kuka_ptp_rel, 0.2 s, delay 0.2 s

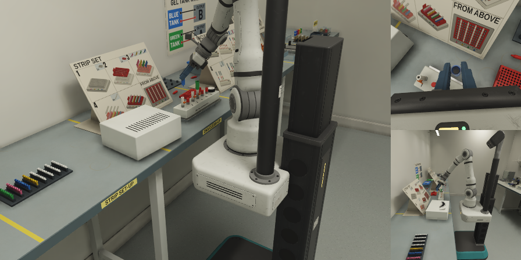R joints 42 9 128 -123 -49 -117, 463 -170 1004, 53 37 -76, 56 -83 -1, 19. Torso joints 458. Base. Camera -444 1002 1463, 53 -73 -43, -82 -58 -2

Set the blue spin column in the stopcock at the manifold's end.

PTP_REL {A1 1.01, A2 -2.44, A3 2.44, A4 -1.93, A5 -2.76, A6 -2.44}
GRIP(15.6)
